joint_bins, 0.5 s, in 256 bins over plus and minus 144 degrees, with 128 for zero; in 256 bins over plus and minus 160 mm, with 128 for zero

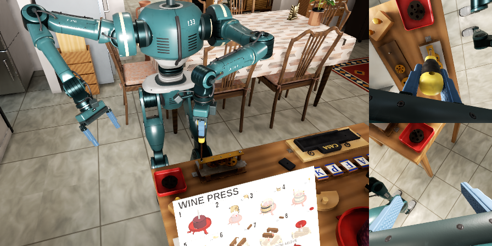R joints 6 110 -42 127 -72 22 -33, 339 -351 177, 36 37 -86, 71 -71 -1, 110. L joints 92 9 -95 76 93 -88 128, 491 -10 240, 0 2 -100, -87 49 1, 33. Torso joints 439. Base. Camera 1154 -261 816, -76 21 -61, 28 96 -1

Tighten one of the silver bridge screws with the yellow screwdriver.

128 128 128 128 128 128 128 255 128 128 129 128 127 128 83 0 127 128 128 128
